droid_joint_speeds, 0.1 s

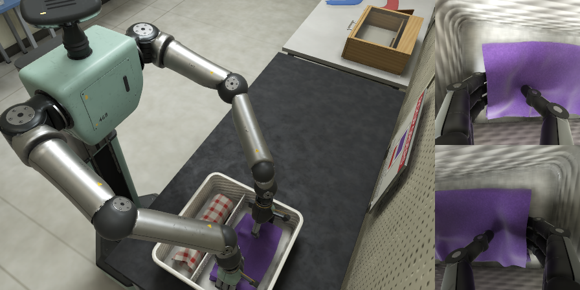R joints 83 14 -120 56 -52 12 -131, 657 -138 38, 7 11 -99, -1 -99 -11, 51, tips 0 -33 145, 23 33 147, 0 35 147, -23 35 147. L joints 82 7 -120 53 -52 11 -127, 656 70 39, 9 -11 -99, -1 -99 11, 50, tips 0 33 145, 23 -31 147, 0 -35 147, -23 -31 147. Torso joints 824. Base. Camera 795 -475 1147, -33 56 -76, 86 51 0

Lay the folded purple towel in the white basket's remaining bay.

[0.02, 0.01, -0.01, 0.04, 0.00, -0.07, 0.02, 0.49, 0.000, 0.010, -0.008, 0.000, 0.000, 0.000, 0.000, -0.011, -0.004, 0.000, 0.000, 0.000, -0.02, -0.02, -0.02, -0.09, 0.01, 0.04, -0.04, 0.49, 0.000, -0.015, -0.003, 0.000, 0.000, 0.000, 0.000, 0.000, 0.000, 0.000, 0.000, 0.000, 0.000, 0.000, 0.000, 0.00]
